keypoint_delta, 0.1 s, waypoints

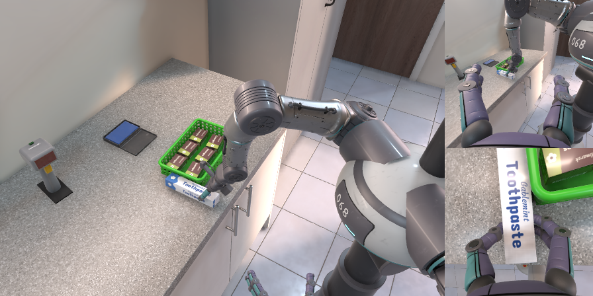R -45 779 597, -47 87 17, 52 11 85, 27, tips 0 -20 95, 8 19 96, -8 19 96. L 94 523 236, -11 7 99, 97 21 10, 83, tips 0 50 96, 8 -49 97, -8 -49 97. Camera 810, 0 71 71, 100 -1 0

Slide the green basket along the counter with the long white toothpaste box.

R508500512512504520497498495t500534478i500470484m500469483 L500500500
